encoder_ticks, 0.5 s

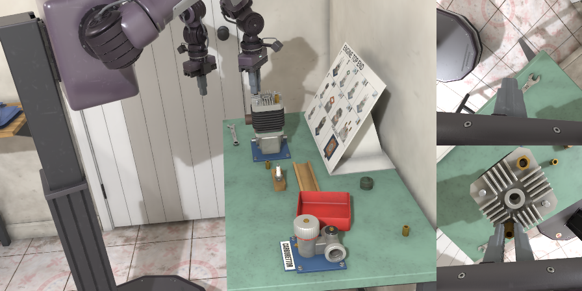R joints 114 -3 -130 80 -53 30 -132, 518 20 209, 0 0 -100, -81 -59 0, 12. L joints 107 53 -126 112 -65 1 -109, 426 252 151, 0 0 -100, 97 25 0, 0. Torso joints 811. Base. Camera -99 -1223 755, 31 83 -47, 91 -41 -11
3344,2015,574,2953,1443,2393,546,12,3262,2647,611,3327,1307,2055,813,0,811,0,0,2048

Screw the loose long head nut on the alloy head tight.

3253,2063,710,2912,1289,2295,1151,0,3262,2647,611,3327,1307,2055,812,0,811,0,0,2048
